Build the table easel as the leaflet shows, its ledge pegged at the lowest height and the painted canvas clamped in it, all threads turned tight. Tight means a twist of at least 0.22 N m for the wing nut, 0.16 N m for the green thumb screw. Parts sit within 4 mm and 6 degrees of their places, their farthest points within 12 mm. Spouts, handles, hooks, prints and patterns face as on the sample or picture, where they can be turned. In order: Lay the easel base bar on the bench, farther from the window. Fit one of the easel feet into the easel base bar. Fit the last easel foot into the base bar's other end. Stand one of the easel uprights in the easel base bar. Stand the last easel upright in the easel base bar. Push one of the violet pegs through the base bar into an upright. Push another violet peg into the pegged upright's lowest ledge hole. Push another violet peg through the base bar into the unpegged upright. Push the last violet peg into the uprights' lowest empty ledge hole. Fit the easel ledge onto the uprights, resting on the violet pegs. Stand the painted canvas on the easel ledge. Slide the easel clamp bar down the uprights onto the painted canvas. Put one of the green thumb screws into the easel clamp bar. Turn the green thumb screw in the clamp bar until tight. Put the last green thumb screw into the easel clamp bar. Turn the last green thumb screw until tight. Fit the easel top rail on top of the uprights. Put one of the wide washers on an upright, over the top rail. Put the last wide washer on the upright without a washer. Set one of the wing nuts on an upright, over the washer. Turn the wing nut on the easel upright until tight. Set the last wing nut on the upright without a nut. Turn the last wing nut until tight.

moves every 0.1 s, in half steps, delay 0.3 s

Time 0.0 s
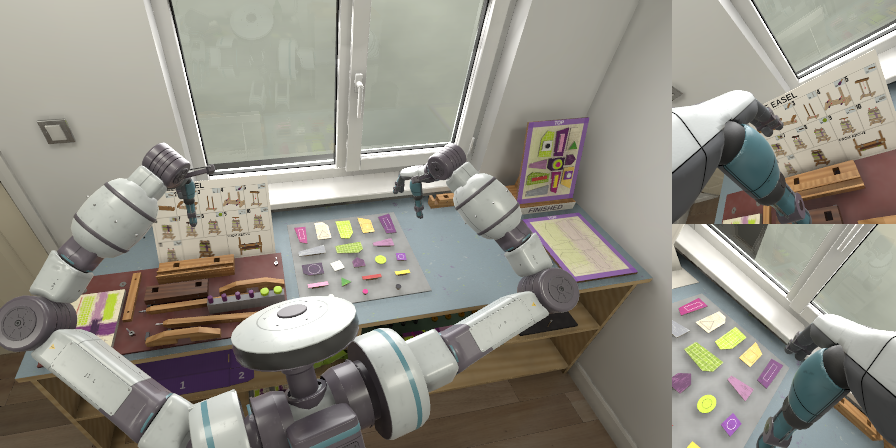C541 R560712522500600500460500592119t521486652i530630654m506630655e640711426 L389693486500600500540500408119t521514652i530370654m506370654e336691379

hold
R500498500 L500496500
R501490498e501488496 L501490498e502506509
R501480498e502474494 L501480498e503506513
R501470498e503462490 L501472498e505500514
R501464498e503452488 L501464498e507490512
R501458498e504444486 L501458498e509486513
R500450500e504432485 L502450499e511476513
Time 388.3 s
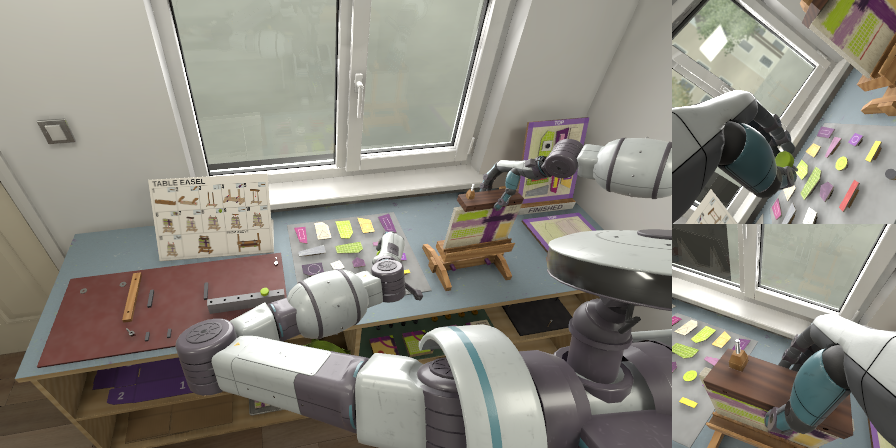C541 R624697512467594492477500597059t521512653i530592655m506591654e728621413 L541723470480577560468553421019t521462653i534424655m509423654e440692365

Rt502532495i500480495m500490497 L608474490530502510500e584568564
Rt502533494i500477494m500487497 L610474490531504508500e587564561
L610476492533504509500e590560557
L609474496535504509500e593550554
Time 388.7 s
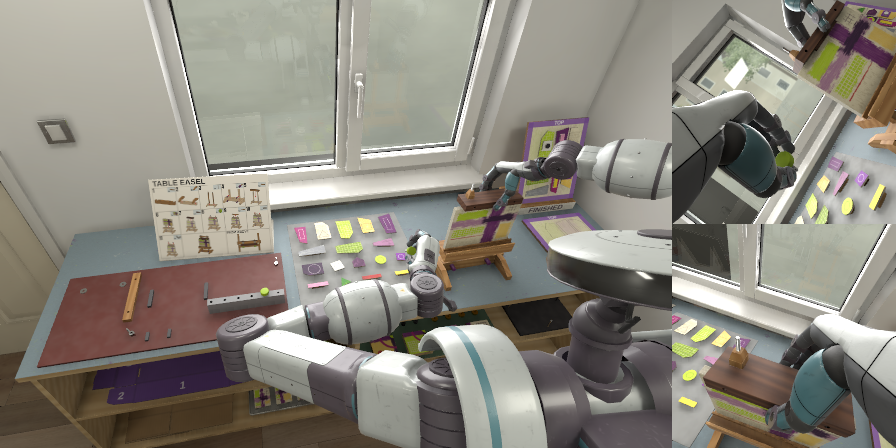C541 R624698512467594492477500597055t521515653i530590655m506591654e728621413 L560717468476565573464563432019t521462653i534424655m509423654e452703375

L608472498534504511500e592540551
L602472505537504510500e588532548
L596474511537504510500e583524547
L588476519539504508500e575512545
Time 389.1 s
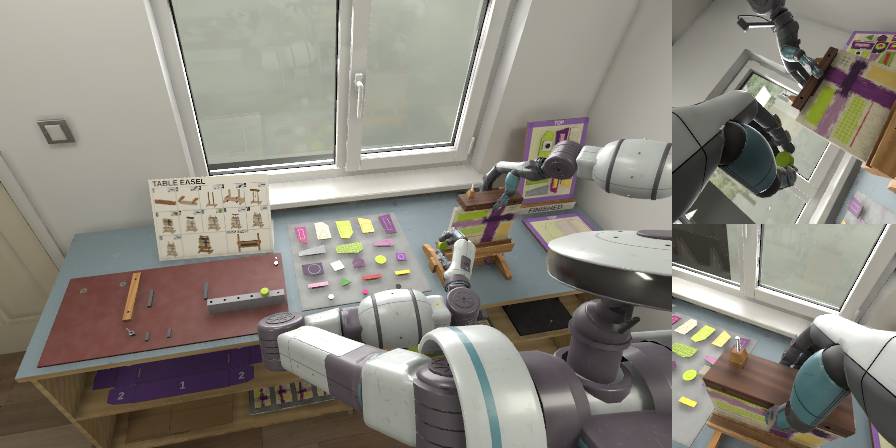C541 R624698512467594492477500597054t521515653i530589655m506590655e728621413 L583711467475545586458575449019t521462653i534424655m509423654e470715388

L579474531537504508500e565500542
L557478548533504507500e548488538
L537482562528504505500e531482533
L513490559516504502500e513482522
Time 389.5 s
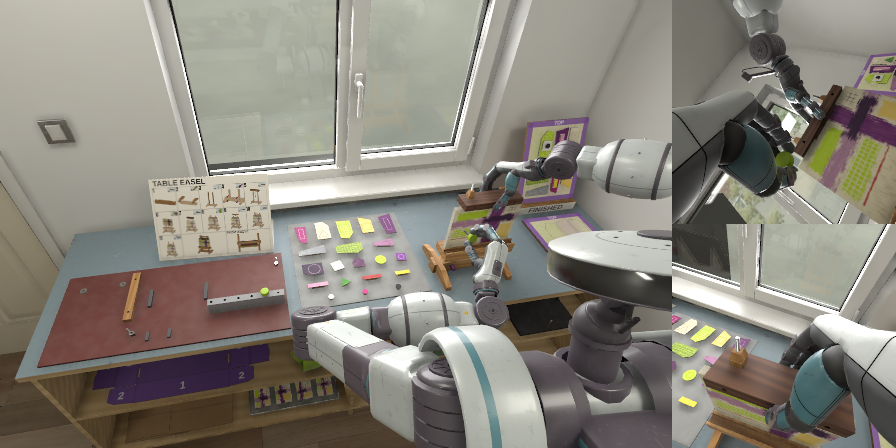C541 R624698512467594492477500597054t521515653i530589655m506590655e728621413 L603704469474519595452583471019t521462653i534424655m509423654e488721398

L498496547506502502500e501484513
L493500525
hold
L500500500
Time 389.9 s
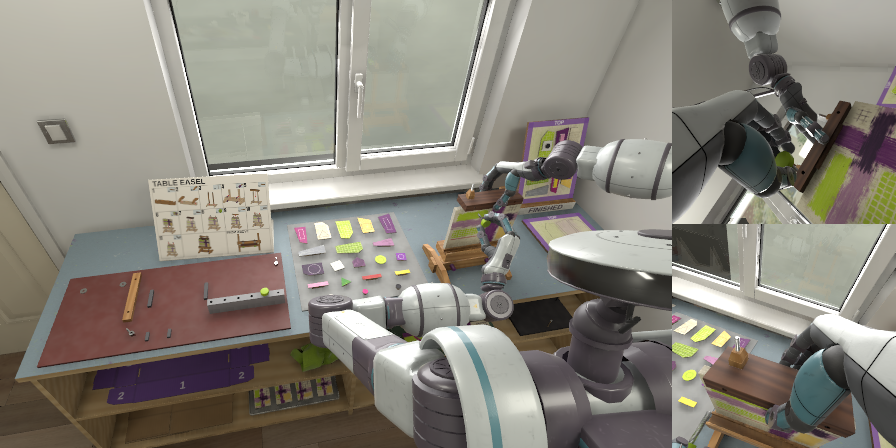C541 R624698512467594492477500597054t521515653i530589655m506590655e728621413 L612699480476499597448585488019t521462653i534424655m509423654e496718404

hold
hold
L498500506
L498498508
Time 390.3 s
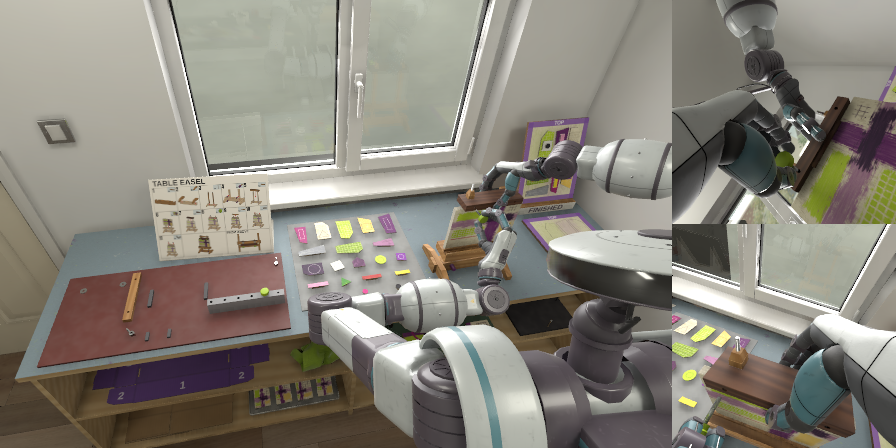C541 R624698512467594492477500597054t521515653i530589655m506590655e728621413 L611699483476499597448585488019t521462653i534424655m509423654e496717405

L497498510
L498500508
L498500508
L498500508t502488497i498508497
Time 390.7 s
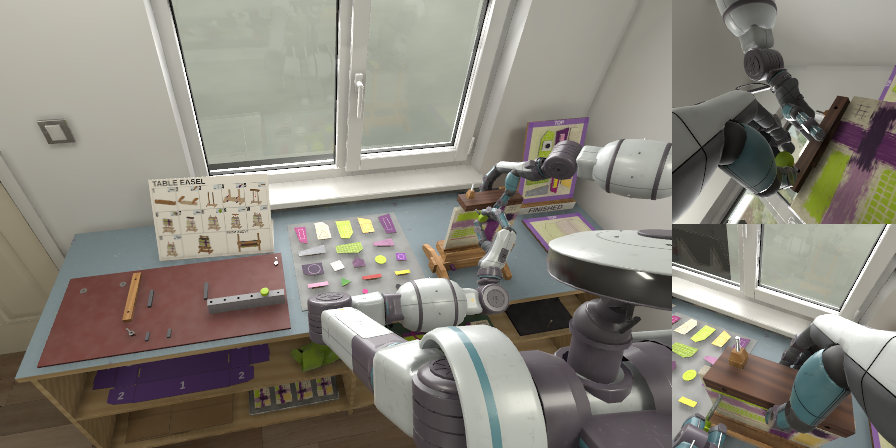C541 R624698512467594492477500597054t521515653i530589655m506590655e728621413 L611699484476499597448585488019t521462653i534424655m509423654e496716405

L498500508
L498500506
L499500504
hold
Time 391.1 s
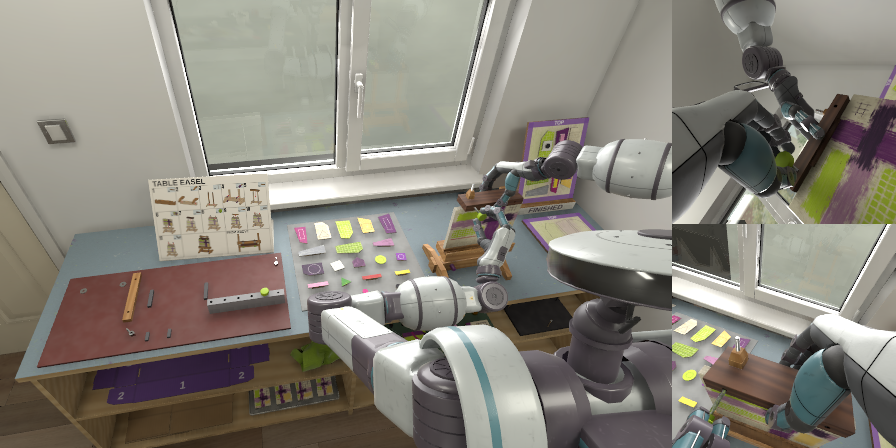C541 R624698512467594492477500597054t521515653i530589655m506590655e728621413 L611699486476499597448585488019t521462653i534424655m509423654e496716405

hold
hold
L498500506500502500500
L497500512
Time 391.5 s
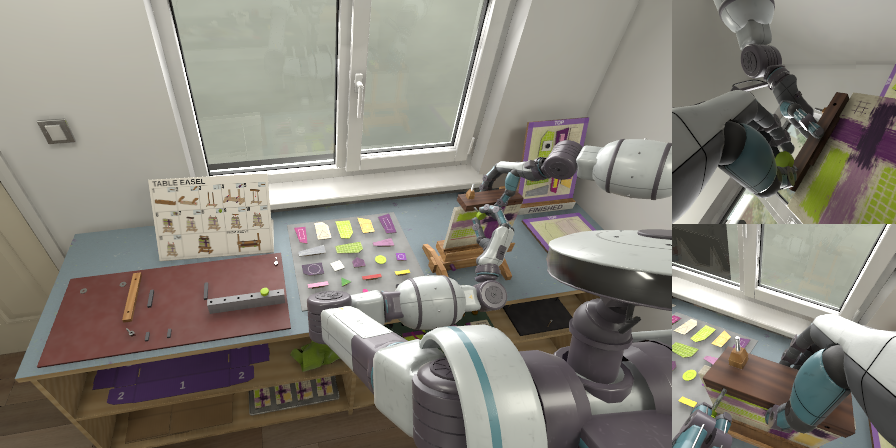C541 R624698512467594492477500597054t521515653i530589655m506590655e728621413 L610699487476499597448585488019t521462653i533424655m509423654e495716405

L495500517
L494500521e496490507
L494500521e496488507
L495500519
hold
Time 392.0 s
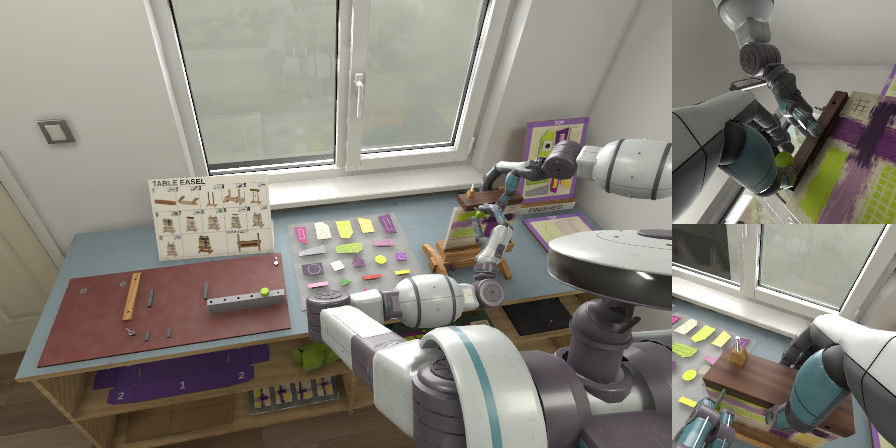C541 R624698512467594492477500597054t521515653i530589655m506590655e728621413 L610699489477499597448585489019t521462653i533424655m509423654e495715406

hold
hold
L500500500t501494499i500504499m500502499
L501500498t500499500i500501500m500501500
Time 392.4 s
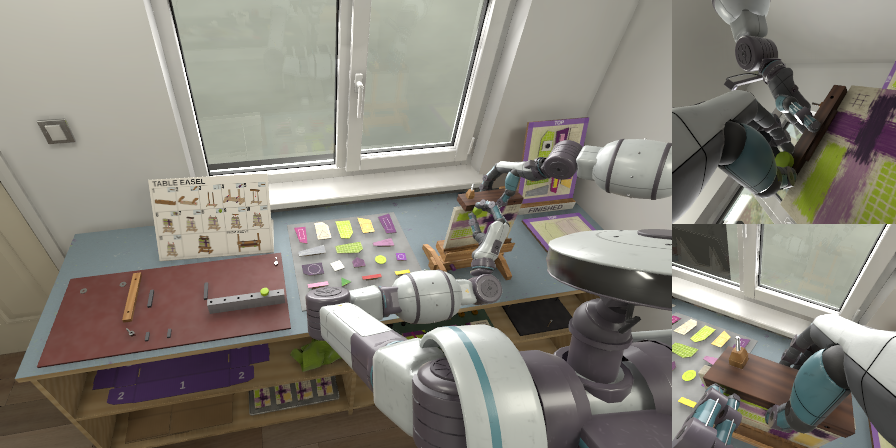C541 R624698512467594492477500597054t521516653i530589655m506590655e728621413 L609699492477499597448585489018t521463653i533424655m509424654e495714407

Lt500501500i500499500m500499500
Lm500499500
L500500500499500496500t500501500i500499500m500498500
L500500500501500490500i500498500
L502500499501498482500t500505500i499494500m500494500
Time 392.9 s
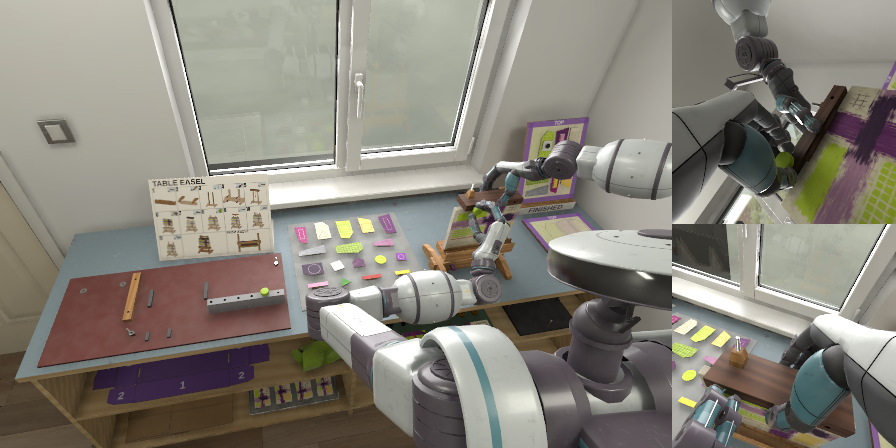C541 R624698512467594492477500597054t521515653i530589655m506590655e728621413 L609699492477499597448585489021t521464653i534424655m509423654e495714407

L502498499500498475500t500508500i499490500m500492500
L502496499500498471500t500505500i500493500m500494500e530524496
L501498498502496469500m500497500
L501496498501496471500
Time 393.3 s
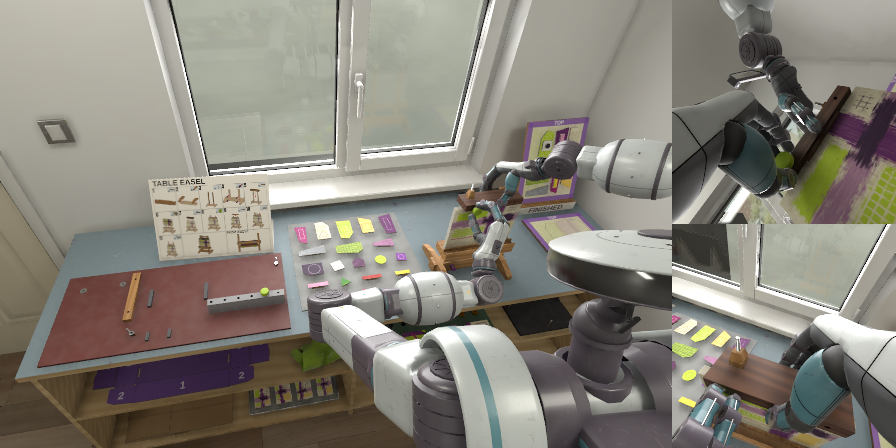C541 R624698512467594492477500597054t521515653i530589655m506590655e728621413 L609699492477500597454588489025t521466653i534421655m509420654e496716406

L502498499501498473500
L500498500501498480500
L496500499502498486500e511508499
L475498493
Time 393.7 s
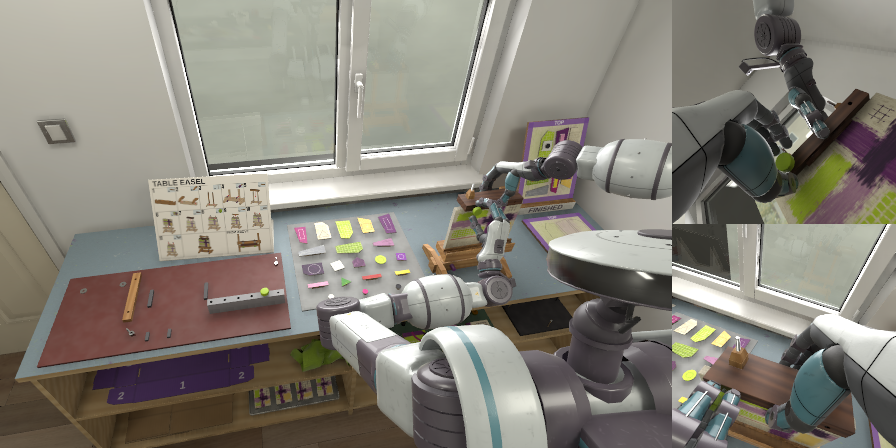C541 R624698512467594492477500597054t521515653i530589655m506590655e728621413 L609698491476506597476596488037t521471653i534414655m509414654e504723404

L453500490
L461512492
L488526497e492504492
L525524507500500500500e525506507
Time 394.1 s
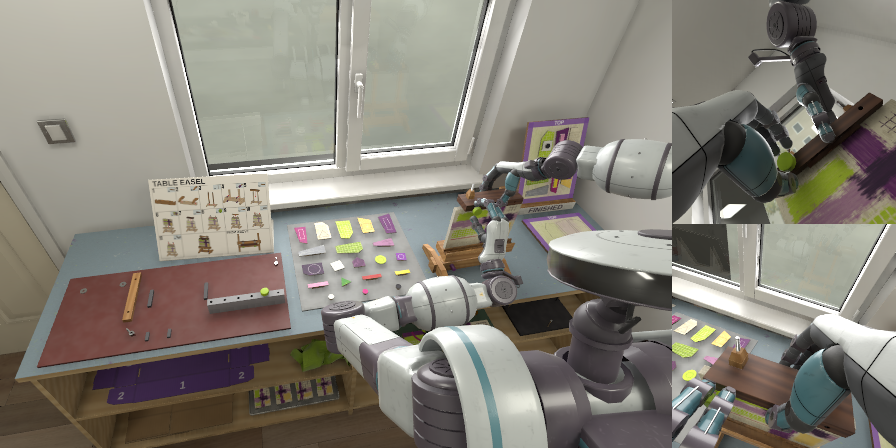C541 R624698512467594492477500597054t522515653i530589655m506590655e728621413 L608698491475507597485598489037t521471653i534414655m509414654e504724403

L548514513e546506514
L562516515i501505499e559510518
L560516516i500507499e558508515
Ri499478495m501487496 L544500512i500504499e541502515
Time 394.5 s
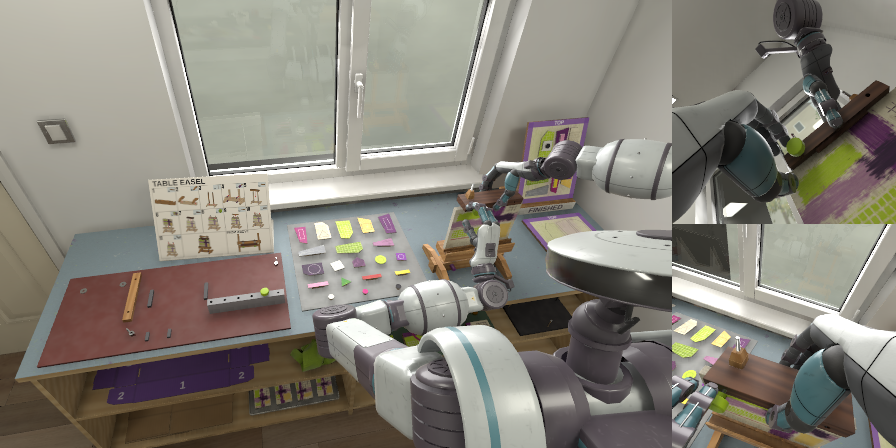C541 R624698512467594493477500597054t521515653i530589655m506590655e728621413 L605701490476507597485598489039t521471653i533408655m509414654e504725402

L521480508i500501500m501508499e518494511
L482472497i500499500m500505499e481490503
L451478489m500501500e453490491
L434490484m500499500e436492483
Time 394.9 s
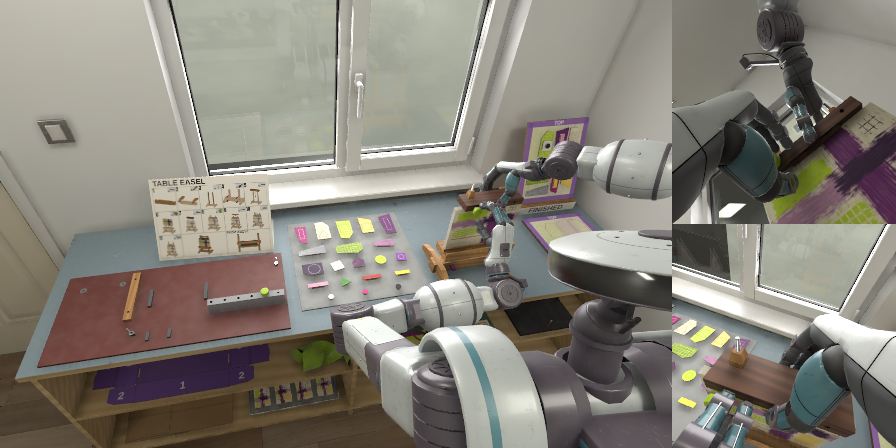C541 R624698512467594493477499597054t521515653i530589655m506590655e729621412 L615702493475507597485598489038t521471653i534415654m509411655e512726404

L438494485e441492480
L463512492e465498482
L492526500e494506490
L525526507e526512503
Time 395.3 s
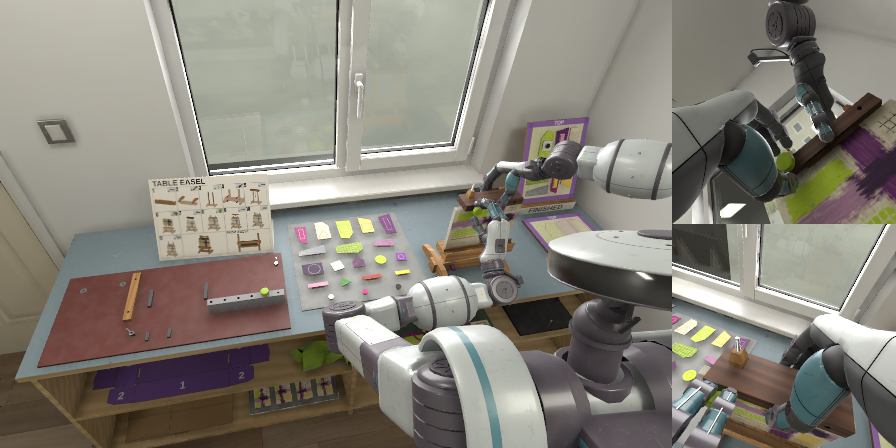C541 R624698512467594492477500597054t521515653i530589655m506590654e729621413 L608698491475508597485598488036t521471653i534414654m509415654e504724403

L546516512e546510512
L562516517i500505500e559510518
L560516516i500508499e558508515
L544500512i500504500e541502515
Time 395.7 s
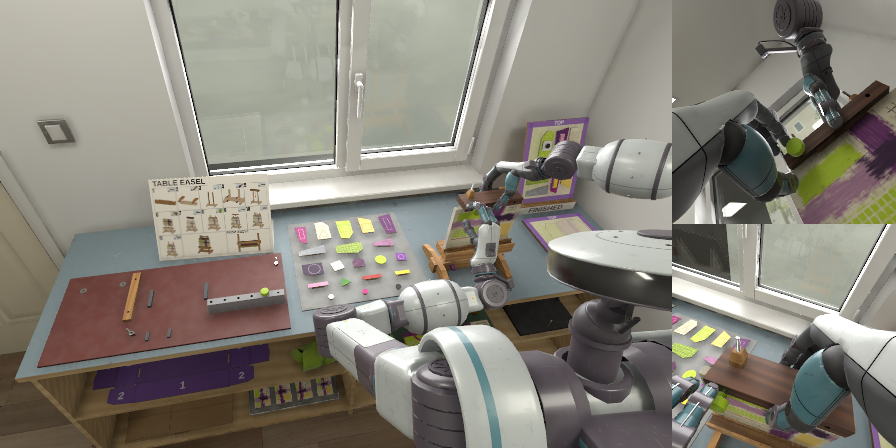C541 R624698512467594493477500597054t521515653i530589655m506590654e728621413 L604701490475507597485598489039t521471653i533409655m509414654e501725401

L519480507i500501500m500508499e518494511
L482472497i500499500m500505499e482490504
L457478489m500501500e458490493
L463490492i500499500m500499500e463494490
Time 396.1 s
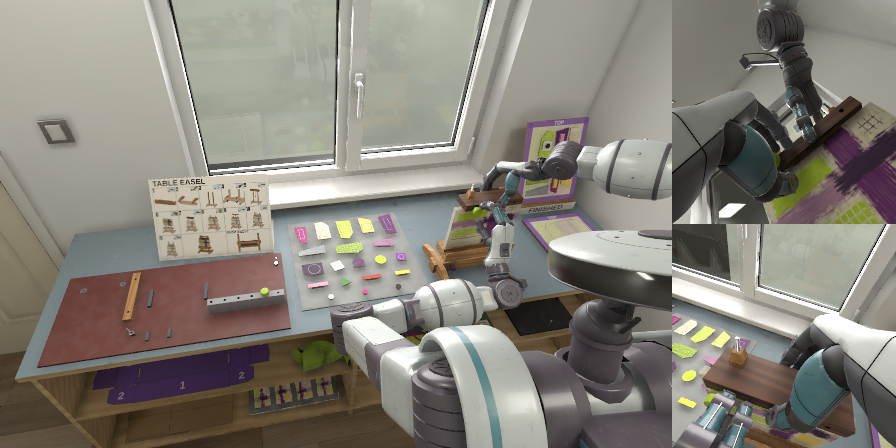C541 R624698512466594493477500597054t521515653i530589655m506590654e729621412 L615702493475507597485598489038t521471653i534415654m509411655e512726404

Le486496496
L500502500
hold
hold
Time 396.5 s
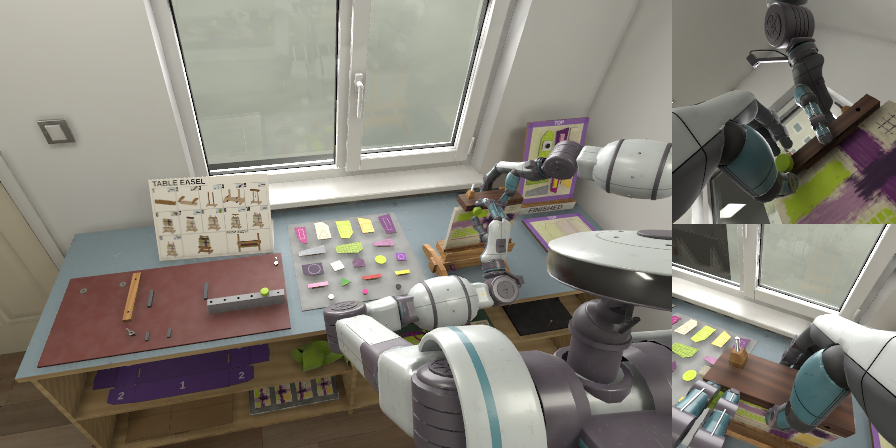C541 R624698512467594492477500597054t521515653i530589655m506590654e729621413 L609698492475508597485598488036t521471653i534414654m509415654e506724404

hold
L472498495
L451498489
L459512491e463498484
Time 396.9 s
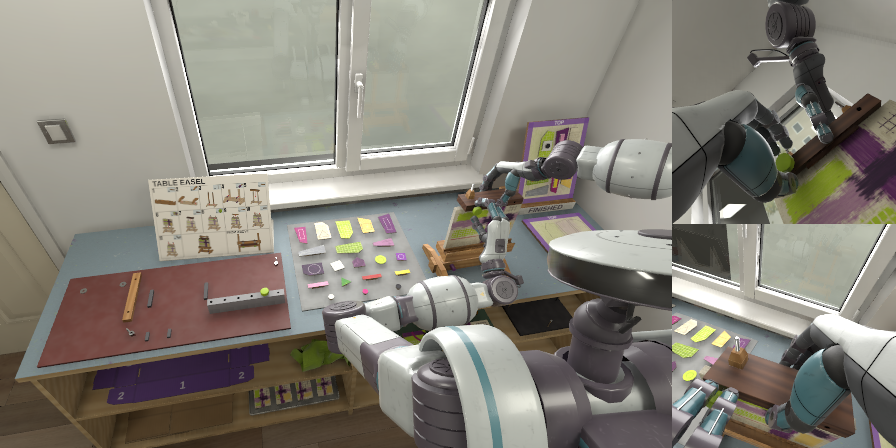C541 R624698512466594492477500597054t521515653i530589655m506590654e728621413 L609698492476508597485598488037t521471653i534414655m509414654e506724404

L490524497e493502494
L525524507e526508505
L548516513e546510512
L562516517e559510518
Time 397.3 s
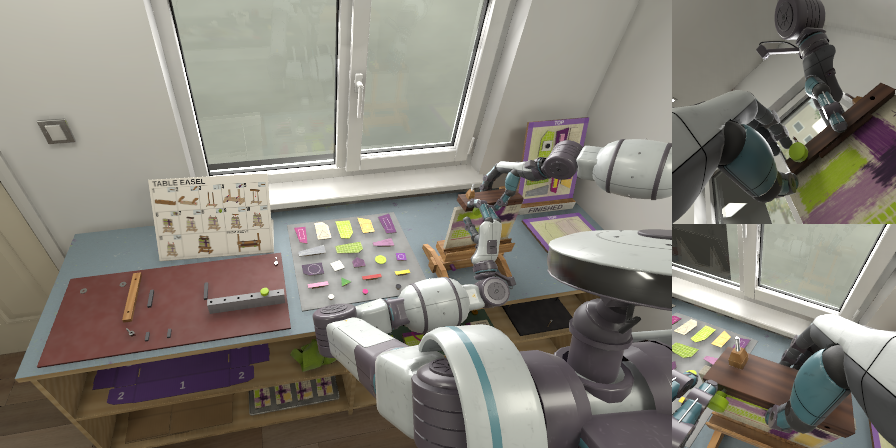C541 R624698512467594492477500597054t521515653i530589655m506590654e728621413 L602699490476508597485598488037t521471653i534414655m509414655e500724401

L560516516i500507499e557508517
Rt504533494i499478494 L544500512e541502515
L519482507i500501500m500507499e518494511
L482472497i500499500m500505499e481490501
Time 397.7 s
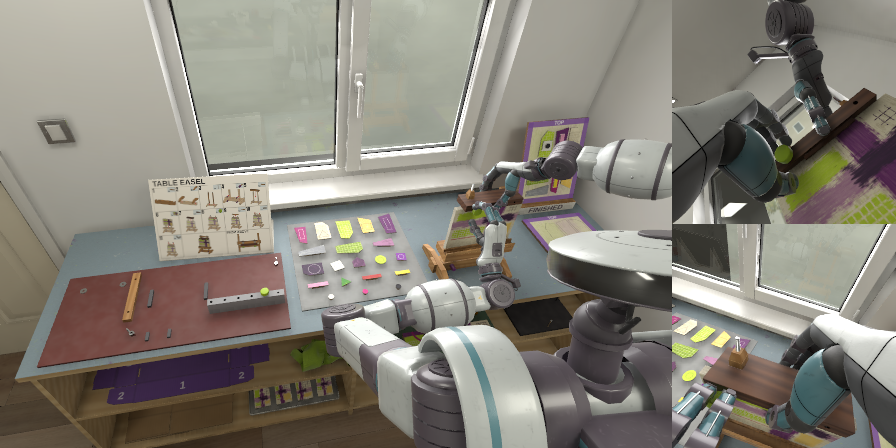C541 R624698512467594493477500597054t521515653i530589655m506590654e729621413 L610702492475507597485598489040t521471653i534412655m509410655e507726403

L452480487m500501500e453490490
L436488485e438492483
L438494485m500499500e441492480
L463512492e465500484
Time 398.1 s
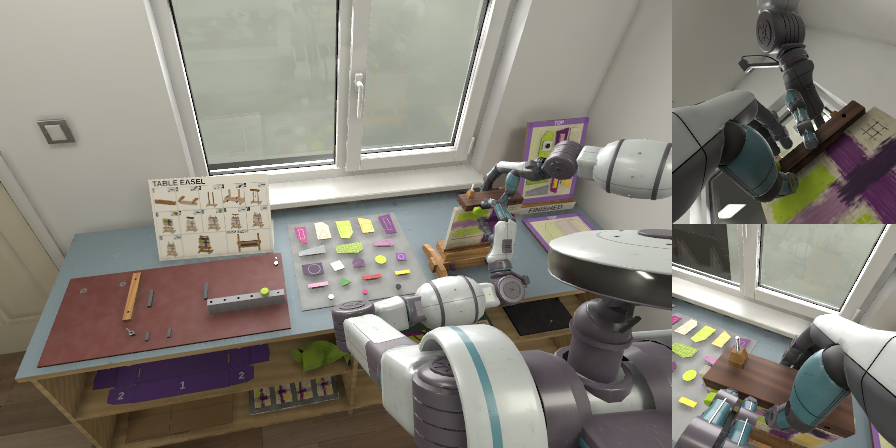C541 R624698512466594492477500597054t522515653i529589655m506590654e729621413 L613699493475508597485598488036t521471653i534414655m509415654e508725404

L492526500e494506490
L525526507e526510503
L546514512e546508512
L560516516i500505500e559510518
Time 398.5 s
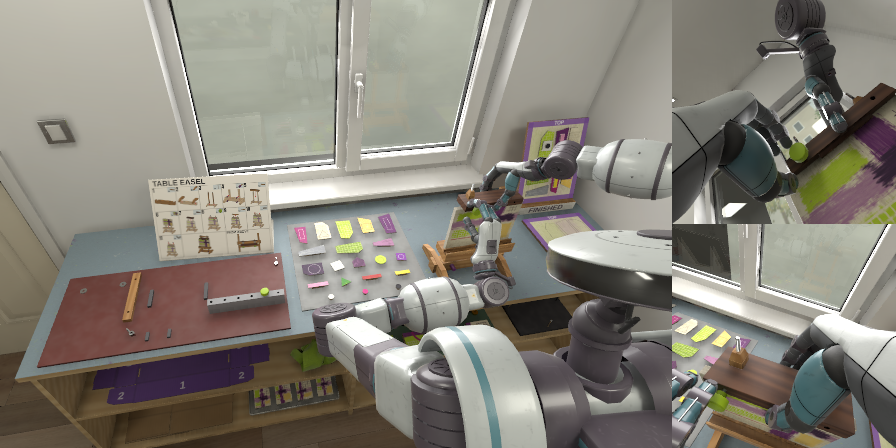C541 R624698512467594492477500597054t522515653i529589655m506590654e729621413 L602698490476508597485598488037t521471653i534414654m509414654e500724401

L560516516i500507499e558510515
L544500512e541502515
L521482508i500501500m500507499e518494511
L484472498i500499500m500505499e482490504
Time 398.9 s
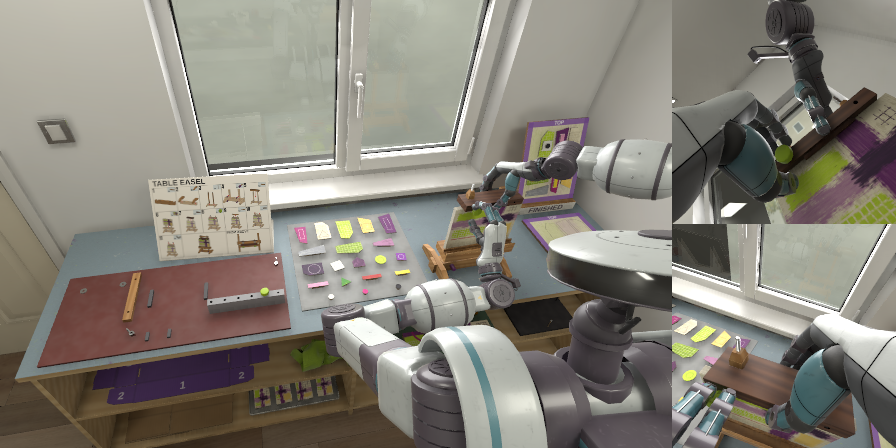C541 R624698512466594493477499597054t521515653i529589655m506590654e729621413 L611702492475507597485598489040t521471653i533413655m509409655e510726404

L454478488m500501500e455490492
L436488485e438492483
L437494487m500499500e441492480
L461514492m500499500e465500482
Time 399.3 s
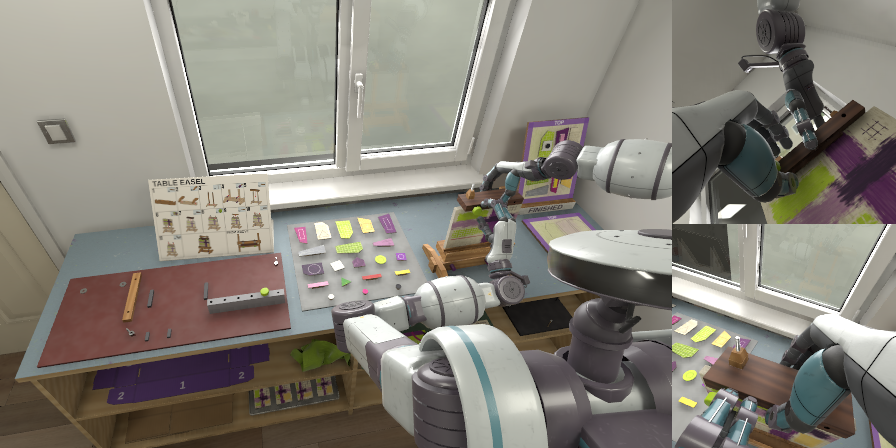C541 R624698512466594492477500597054t522515653i529589655m506589654e729621413 L614699493475507597485598489036t521471653i534415655m509415654e511725405

L490526499e494506490
L525526507e526510503
L546516512e548510513
L562516515e559510518
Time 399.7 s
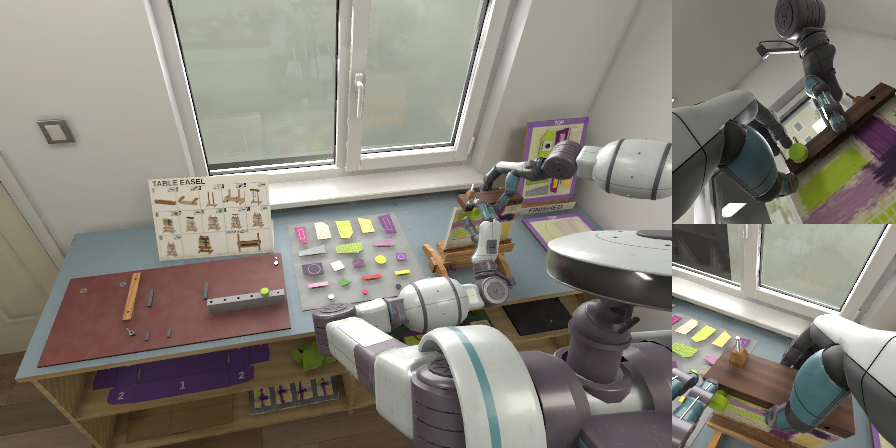C541 R624698512467594492477500597054t522515653i529589655m506589654e729621413 L602699490476508597485598488037t521471653i534414654m509414654e500724401

L560516516i500507499e558508515
L544500512i500504500e542500513
Rt502534494 L521482508i500501500m500507498e518494511
L484472498i500499500m500505499e482490504
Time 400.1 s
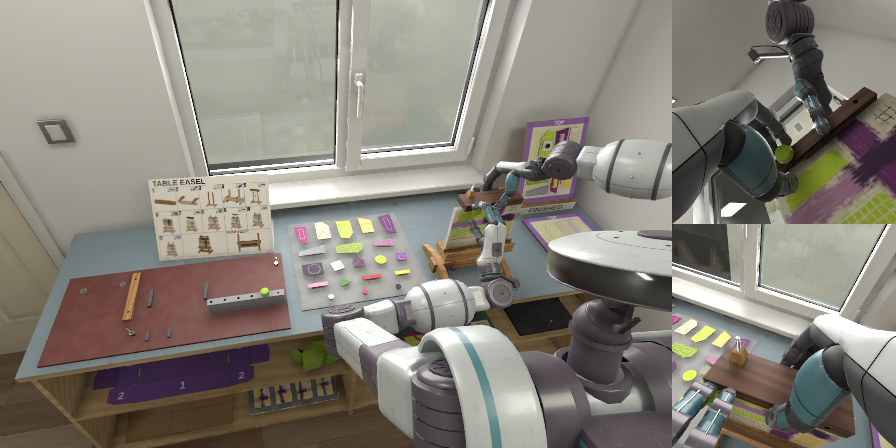C541 R624698512466594493477500597054t521515653i529589655m506590654e729621413 L611702492475507597485598489040t521471653i534413655m509408655e510726404

L454478488i500499500m500501500e453492491
L436486485e436492483
L437492487m500499500e439492480
L458498493m500499500e462494486
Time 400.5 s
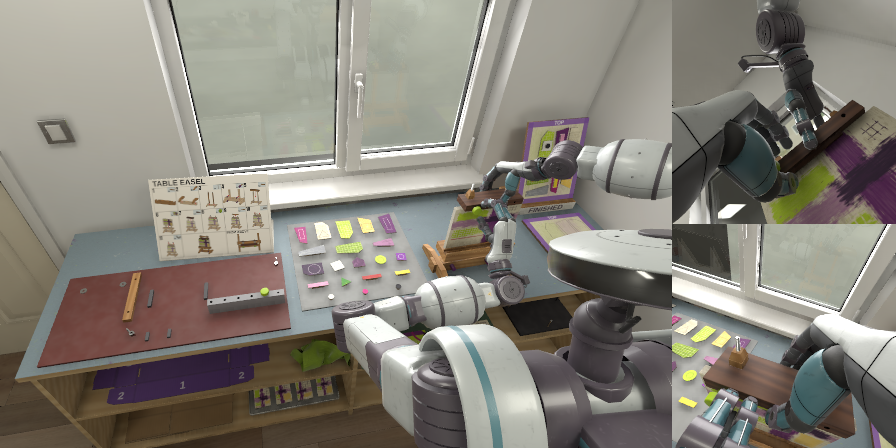C541 R624698512466594492477500597054t522515653i529589655m506589654e728621413 L613699493475508597485598488036t521471653i534414654m509415654e508725404

Le487498494
hold
hold
L502514501
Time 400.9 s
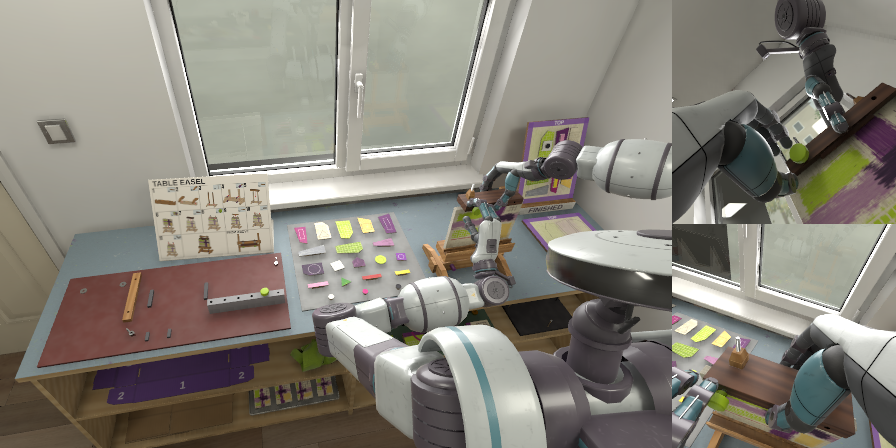C541 R624698512467594492477500597054t521515653i529589655m506589654e728621413 L602697490476508597485598488037t521471653i534414654m509414654e499724401

L506528502
L526526505e526510505
L544514512e545506516
L560516516498500499500e557506517
